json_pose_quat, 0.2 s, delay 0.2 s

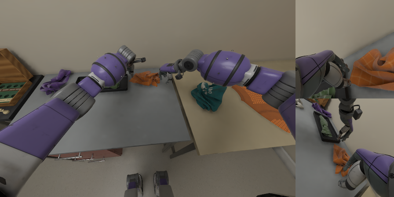R 576 -145 908, 9 -1 -100, 75 66 6, 17, tips 15 24 125, 15 69 125, 6 44 75, -10 40 66. L 680 59 887, 0 0 -100, -99 -17 0, 20, tips 16 -29 125, 26 -65 128, 5 -64 127, -10 -41 64. Base. Head -5 55. Camera 143 -6 1342, 57 -5 -82, -9 -100 0
{"right": {"position": [0.576, -0.145, 0.908], "rotation": [0.042, 0.410, 0.911, 0.016], "gripper": 0.017, "thumb": [0.015, 0.024, 0.125], "index": [0.015, 0.069, 0.125], "middle": [0.006, 0.044, 0.075], "ring": [-0.010, 0.040, 0.066]}, "left": {"position": [0.680, 0.059, 0.887], "rotation": [0.001, -0.765, 0.644, 0.000], "gripper": 0.020, "thumb": [0.016, -0.029, 0.125], "index": [0.026, -0.065, 0.128], "middle": [0.005, -0.064, 0.127], "ring": [-0.010, -0.041, 0.064]}, "base": [0.000, 0.000, 0.000], "head": [-0.086, 0.958]}

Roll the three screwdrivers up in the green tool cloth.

{"right": {"position": [0.542, -0.168, 0.943], "rotation": [0.000, 0.485, 0.874, -0.002], "gripper": 0.019, "thumb": [0.015, 0.023, 0.124], "index": [0.015, 0.071, 0.125]}, "left": {"position": [0.660, 0.104, 0.937], "rotation": [0.000, -0.734, 0.679, 0.001], "gripper": 0.066, "thumb": [0.016, -0.006, 0.124], "index": [0.024, -0.087, 0.125], "middle": [0.006, -0.088, 0.125], "ring": [-0.010, -0.040, 0.065]}}
